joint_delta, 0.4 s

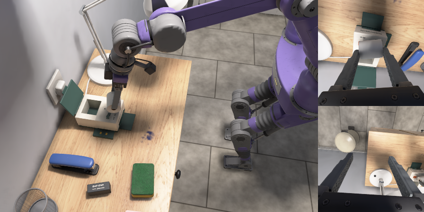R joints -31 11 76 -4 82 31, 408 66 292, 0 0 -100, 0 100 0, 80. L joints 19 32 93 4 68 -3, 597 389 134, 24 6 -97, -28 96 -1, 51. Torso joints 269. Camera 373 865 805, 10 -57 -82, -98 -18 0

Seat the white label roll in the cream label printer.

R500499500500500500500 L494637406534491354491
